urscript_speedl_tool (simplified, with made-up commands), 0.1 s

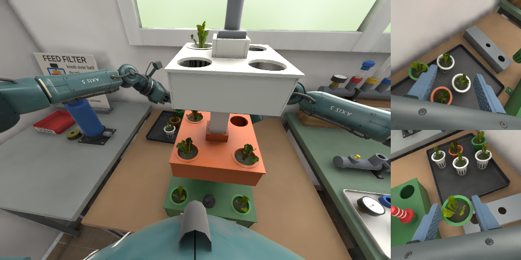R 125 318 415, -71 65 29, 37 0 93, 52. L -80 302 523, 69 63 36, 47 0 -88, 61. Base. Head 0 42. Camera 466, 0 67 74, 100 0 0

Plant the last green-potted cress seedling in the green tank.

right: speedl(in_tool([-0.067, -0.191, -0.102, 0.55, -0.02, -0.45]), a=5)
right: rq_move(139)
left: speedl(in_tool([-0.024, -0.177, 0.142, 0.33, -0.04, -0.27]), a=5)
left: rq_move(113)
set_base([0.000, 0.000, 0.00])
set_head([0.00, 0.00])
